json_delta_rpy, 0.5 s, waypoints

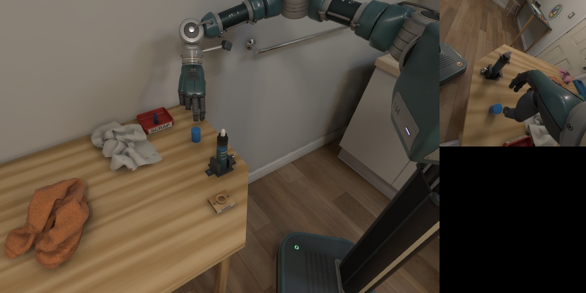R 581 -145 936, -1 0 -100, -22 98 0, 46, tips 15 17 124, 24 78 125, 6 77 125, -10 40 66, -21 39 60. Base. Camera 435 525 1469, 8 -70 -71, -99 -15 4

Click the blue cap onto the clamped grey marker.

{"arm": {"position": {"x": 13.9, "y": -15.3, "z": -71.5}, "rotation": {"roll": -0.1, "pitch": -0.3, "yaw": -10.1}, "thumb": {"thumb_x": 0.1, "thumb_y": -0.2, "thumb_z": 0.0}, "index": {"index_x": 0.0, "index_y": 0.1, "index_z": 0.0}, "ring": {"ring_x": 0.0, "ring_y": -0.1, "ring_z": -0.1}, "little": {"little_x": 0.3, "little_y": 0.0, "little_z": 0.2}}, "base": {"forward": -0.2, "left": 0.0, "turn_left": 0.0}}
